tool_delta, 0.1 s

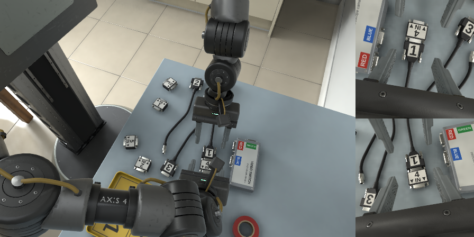R 52 670 231, 16 67 72, 98 0 -21, 60. L 67 670 305, -10 91 -41, -98 0 22, 60. Camera 725, -3 87 49, 100 3 0

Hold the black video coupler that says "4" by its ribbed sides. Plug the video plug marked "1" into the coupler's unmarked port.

R513494460500500500500 L492504457500500500500
